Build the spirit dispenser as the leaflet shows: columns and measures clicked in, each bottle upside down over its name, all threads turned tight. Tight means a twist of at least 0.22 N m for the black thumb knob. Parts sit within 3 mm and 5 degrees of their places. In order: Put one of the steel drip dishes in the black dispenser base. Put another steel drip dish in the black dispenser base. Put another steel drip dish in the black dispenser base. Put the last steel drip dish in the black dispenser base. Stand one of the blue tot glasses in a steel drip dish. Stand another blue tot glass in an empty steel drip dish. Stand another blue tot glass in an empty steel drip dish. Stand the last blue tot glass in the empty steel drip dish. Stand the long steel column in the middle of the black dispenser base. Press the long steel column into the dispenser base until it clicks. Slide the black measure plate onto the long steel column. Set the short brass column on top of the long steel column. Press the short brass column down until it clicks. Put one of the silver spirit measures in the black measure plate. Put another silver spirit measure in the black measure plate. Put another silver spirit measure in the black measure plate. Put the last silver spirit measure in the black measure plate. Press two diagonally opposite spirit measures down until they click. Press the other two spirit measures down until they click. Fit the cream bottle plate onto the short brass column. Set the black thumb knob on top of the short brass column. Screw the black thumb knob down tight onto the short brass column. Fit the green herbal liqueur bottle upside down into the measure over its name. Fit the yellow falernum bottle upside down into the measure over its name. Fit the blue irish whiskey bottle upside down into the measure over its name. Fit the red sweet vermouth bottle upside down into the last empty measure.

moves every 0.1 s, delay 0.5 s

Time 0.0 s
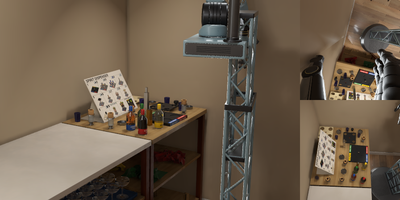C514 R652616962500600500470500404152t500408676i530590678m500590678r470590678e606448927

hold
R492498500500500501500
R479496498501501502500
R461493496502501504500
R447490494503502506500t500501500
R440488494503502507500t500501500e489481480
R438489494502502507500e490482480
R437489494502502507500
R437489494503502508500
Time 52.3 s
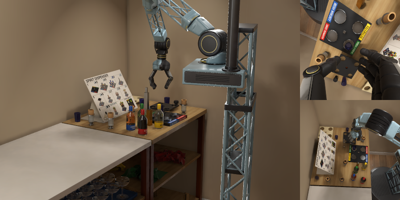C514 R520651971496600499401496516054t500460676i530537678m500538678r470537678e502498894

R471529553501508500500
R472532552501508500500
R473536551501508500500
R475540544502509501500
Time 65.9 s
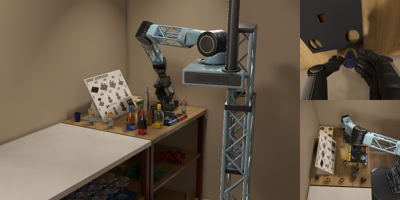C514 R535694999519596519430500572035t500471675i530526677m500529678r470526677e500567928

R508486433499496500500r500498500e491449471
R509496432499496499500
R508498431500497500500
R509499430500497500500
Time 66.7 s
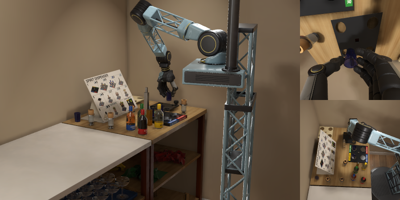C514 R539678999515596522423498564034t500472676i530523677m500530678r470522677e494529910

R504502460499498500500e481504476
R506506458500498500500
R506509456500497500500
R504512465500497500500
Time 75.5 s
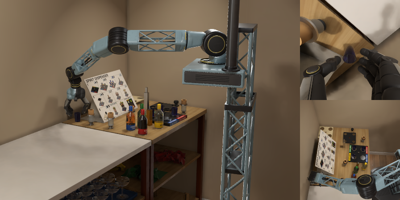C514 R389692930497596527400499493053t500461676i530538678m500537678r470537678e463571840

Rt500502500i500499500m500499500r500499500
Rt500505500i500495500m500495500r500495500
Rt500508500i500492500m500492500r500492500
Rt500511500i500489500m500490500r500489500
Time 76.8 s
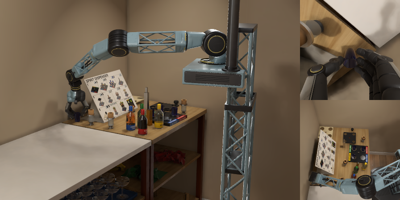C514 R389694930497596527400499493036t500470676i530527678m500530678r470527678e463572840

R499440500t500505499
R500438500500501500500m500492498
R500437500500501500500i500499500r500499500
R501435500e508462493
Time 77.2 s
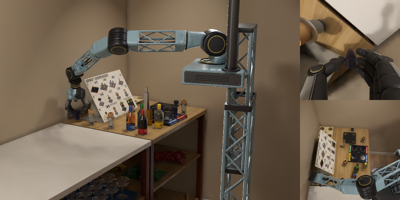C514 R389686930497596527400499493035t500472675i530526677m500530678r470525677e463564838

R504435501500501500500e510460494
R511436501500502500500e512459492
R527446500e515456486
R543460499
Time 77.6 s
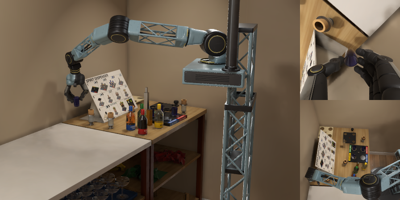C514 R389664930496596527400498494035t500472675i530525677m500531678r470525677e465551835

R557482499500501500500
R563502499
R564516499500502499500e514474488
R564520499e513476494
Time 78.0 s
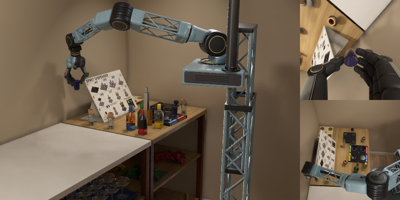C514 R391638930496596527400497495035t500472675i530524677m500530678r470524677e469534832

R563522498e512478499
R564522499500501500500
R563523499
R564522499
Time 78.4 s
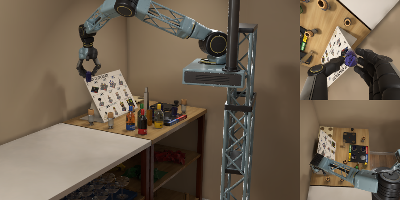C514 R413628930495596527400496496035t500472675i530524677m500530678r470524677e476517823

R563522498500501499500e513478522
R562521498e514476532
R558520499499501500500e515477538
R554519499499501500500e512483536
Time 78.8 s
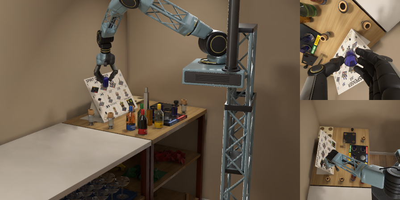C514 R439637929496596527400496498035t500472675i530524677m500530678r470524677e482507823

R548517499e510488533
R540514499e512487536
R532511500500501500500e515487538
R526509500e513490532
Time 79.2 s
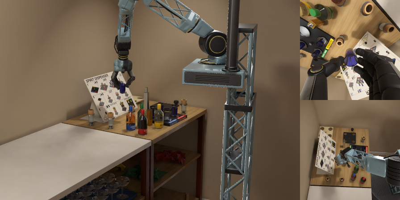C514 R465647928496596528400496499035t500472675i530524677m500530678r470524677e488497833

R520507499e507496519
R517506498m500491498e498504505
R519507499499500499500e489511493
R525509499
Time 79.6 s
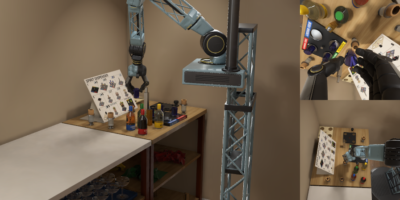C514 R485654928496596528400496499035t500472675i530524677m500530678r470524677e494489849

R535513499499501500500
R546518499
R552522500501501500500
R551527500501501500500e472547513
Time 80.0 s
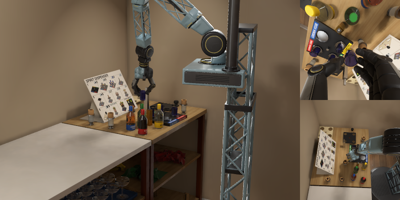C514 R495657927496596528400496500035t500472675i530524677m500530678r470524677e495489856

R545531499e480543530
R537535500500501500500e480549528
R525535499
R513527497
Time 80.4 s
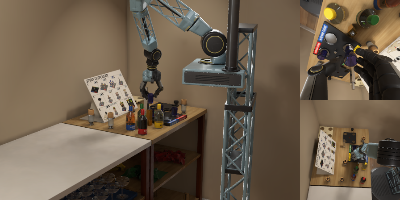C514 R512664927496596527400496501035t500472675i530524677m500530678r470524677e483504851

R505517498
R502508500
hold
hold
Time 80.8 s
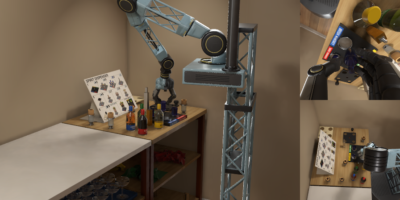C514 R527675927496596527400495502035t500472675i530524677m500530678r470524677e476519860

hold
hold
R500501501493500501500e508491521
R501503502487500501500
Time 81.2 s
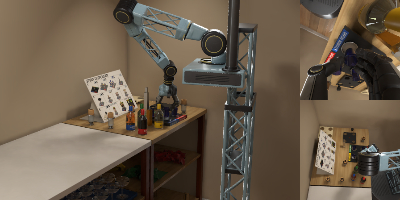C514 R531684926497596528400496503035t500472675i530524677m500530678r470524677e472531862

R502507504489500501500
R501510503
R499510499498500500500
R500507499
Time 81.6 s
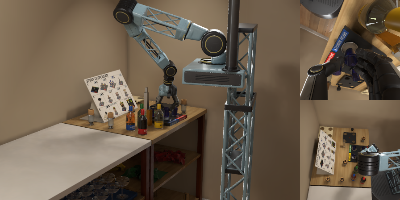C514 R531684926497596527400496502035t500472675i530524677m500530678r470524677e472531862

R501504501
hold
hold
hold
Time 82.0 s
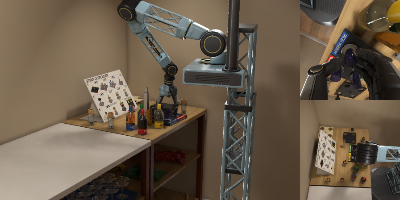C514 R531688927496599515400495503035t500472675i530524677m500530678r470524677e477528876

Rt500504500m500492498
Rt500501500m500497499
Rt500500499m500501500
Rt500500499i500501500r500501500
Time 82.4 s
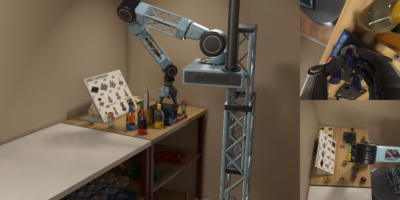C514 R531689927495599514400495503035t500472675i530524677m500530678r470524677e476529877

Rt500499500i500502500m500501500r500502500
Rm500501500
Rt500497500i500504500m500503500r500504500
Rt500493500i500508500m500506500r500508500
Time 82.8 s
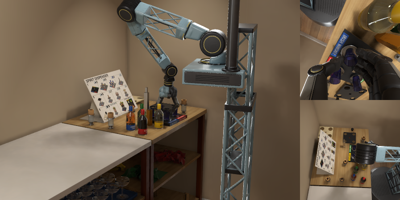C514 R531689927495599514400495503036t500471676i530524677m500530678r470524677e477529877

Rt500492500i500509501m500506500r500510501
Ri500508501m500503500
hold
Rm500499499r500502500
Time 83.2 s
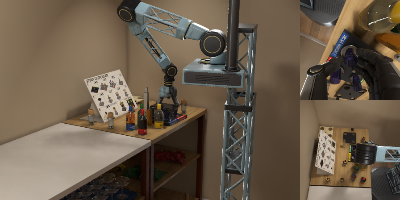C514 R531689927495599514400495503039t500470675i530526677m500532678r470525677e476529877

R500498500m500499500
R500488500r500501500e503487496
R500476500e509474494
R501479500
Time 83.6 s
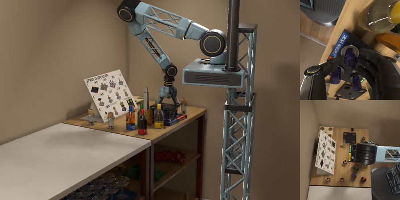C514 R531689927495599514400495503051t500463675i530535678m500538678r470535678e477529877

hold
hold
hold
R497491504499503500500t500501501i500499500m500498500r500499500
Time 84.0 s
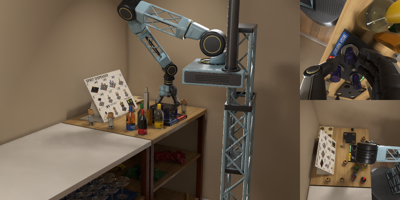C514 R531685927495599514400495503051t500462675i530536678m500537678r470536678e477527876

R494482510498506500500t500504501i500496500m500495500r500495500
R489477521497508500500t500502500i500499500m500498500r500499500
R485476528497507500500t500501500i500499500m500499500
R482477533497506500500t500501500m500499500r500501500e532465521
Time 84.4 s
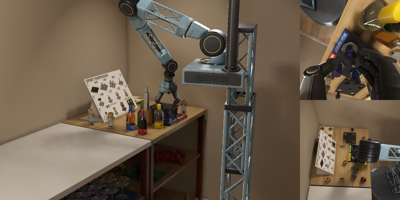C514 R531682927495599514400495503051t500462675i530536678m500537678r470536678e479521875

R482479534498505500500t500504500i500498500m500498500r500498500
R481481536498505500500t500501500i500499500r500499500
R479480539498505500500t500501500
R476478545498507500500i500499500r500498500
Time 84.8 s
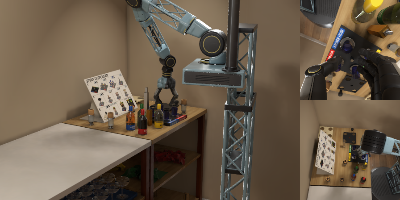C514 R527673934496599511401495513046t500464676i530534678m500534678r470534678e491505882

R472476550497509500500
R470475554497509500500
R470476556498508500500i500499500
R471480554498508500500
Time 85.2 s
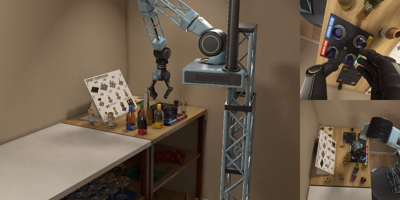C514 R519665949497600508402495520042t500466676i530533678m500532678r470533678e497499886

R473486549497509500500
R480497537497509500500
R488505523498508500500
R495506509499505500500
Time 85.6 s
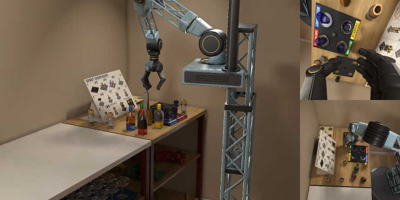C514 R507654971498600504405497532042t500466676i530532678m500532678r470531678e492506886

hold
hold
hold
hold
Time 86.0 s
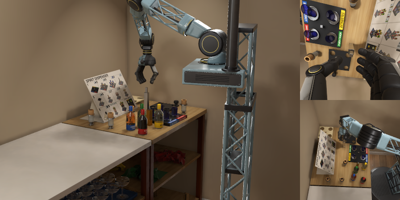C514 R499652987499600500410500543042t500466676i530532678m500532678r470531678e489517893

R501513498500502500500
R502525498500504500500
R501536498
R500539500
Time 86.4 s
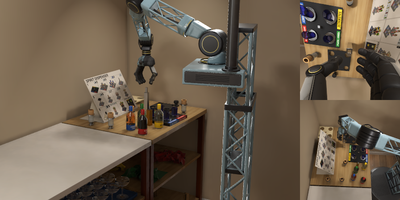C514 R498652988499600500411499545042t500466676i530532678m500532678r470531678e488518893

R501542499e498523514
R501542500
R500539500
R500536499
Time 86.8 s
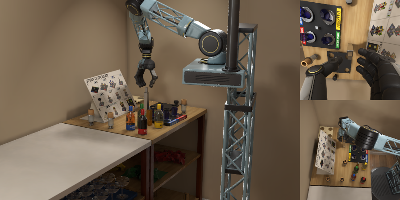C514 R499659987499600500412500548042t500466676i530532678m500532678r470531678e487521895

R500527499
R501517500
R500507500
hold
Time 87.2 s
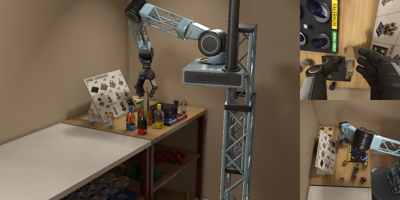C514 R499678987500600499412500548042t500466676i530532678m500532678r470531678e486535901

hold
R500500500
hold
hold
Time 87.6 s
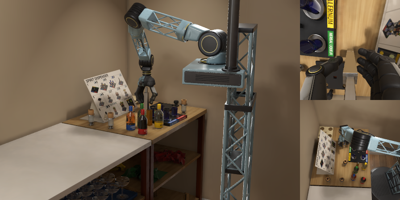C514 R499687987499600500412500548042t500466676i530532678m500532678r470531678e485540903

Rt500504500i500497500m500496500r500497500
Rt500507500i500493500m500493500r500494500
Rt500510500i500490500m500490500r500491500
Rt500511500i500489500m500489500r500489500
Rt500503500i500499500m500498500r500499500
Rt500506498i500498499m500497499r500498499
Rt500509497i500497499m500495498r500497499
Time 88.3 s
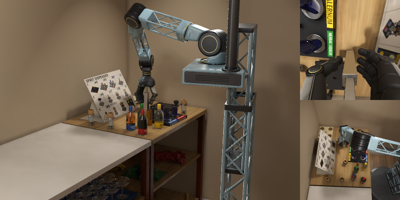C514 R499687987499600500412499548041t500467676i530531678m500531678r470531678e485540903

Rt500511496m500493498r500495499
R500497500i500495499m500492498r500495499
R500491500t500509497i500496499m500490497
R500487500r500497499
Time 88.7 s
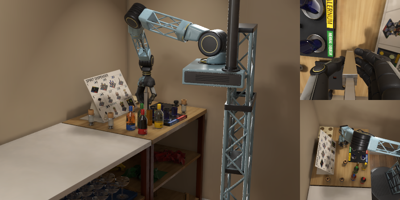C514 R499687987499600500412499548023t500476676i530521678m500522679r470521678e485540903

R500488500m500488497
R500492500m500488496
Ri500499500m500487496r500499500
hold
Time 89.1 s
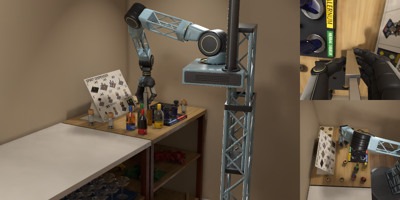C514 R499687987499600500412499548021t500479675i530518677m500524679r470518677e485540903

hold
hold
hold
R503485497500501501500
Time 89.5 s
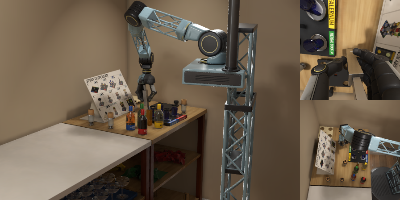C514 R499682987499600500412499548021t500480675i530516676m500524679r470516676e485537902

R506470491501501502500
R516459477501501503500e509453483
R525460462501502502500e513446479
R533468452501502502500e515447477
R536478446500502502500e516453479
R538489443500501502500
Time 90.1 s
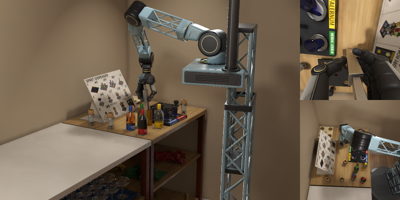C514 R499681987499600500413499549021t500480675i530515676m500524679r470515676e486536901

R538497444500501502500
R534511451500502502500
R526522462500502502500
R515525478
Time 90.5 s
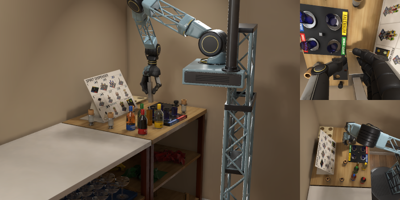C514 R508665974495600502414494550021t500480675i530515676m500524679r470515676e490515893

R506520491500501501500
R502511497
Rt500507498m500486495
hold
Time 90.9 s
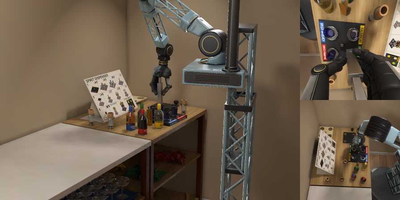C514 R524666949491599504416490553021t500480675i530515676m500524679r470515676e499501892

hold
hold
R500502501499499500500
R500505502
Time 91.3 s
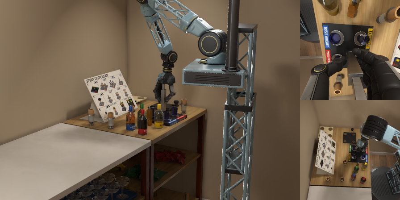C514 R527673945490599505416489554021t500480675i530515676m500524679r470515676e498505895

R500507502
R500507500
R500505499
R500503500
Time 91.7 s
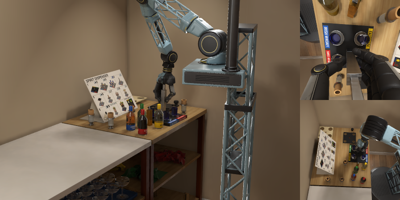C514 R527673945490599505416489554021t500479675i530515676m500523679r470515676e498505895

hold
R500502500
hold
hold
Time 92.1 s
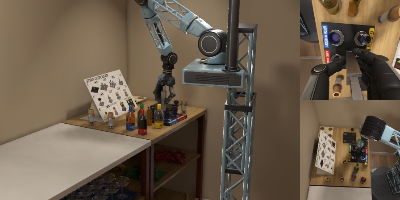C514 R527675946490599504416490553021t500479675i530515676m500523679r470515676e497508897

R500498500
R500494500
R500494501
R501497502e498500498
R501502502
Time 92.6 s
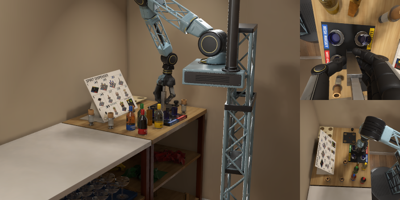C514 R527676946490599504416489553020t500480675i530515676m500524679r470515676e497508897

R500505501
R500505500
R501503499
hold
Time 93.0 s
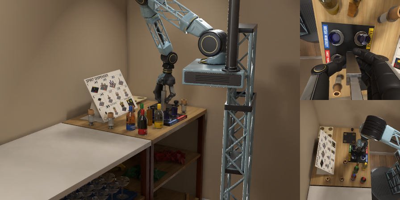C514 R527674946490599504416489553021t500479675i530515676m500523679r470515676e497507897

R500502500
hold
hold
R500498500
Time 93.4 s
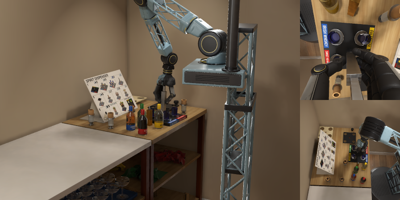C514 R527676946490599504416489553020t500479675i530515676m500523678r470515676e496509897

R500495500
R501495499
R502497498
R502501499
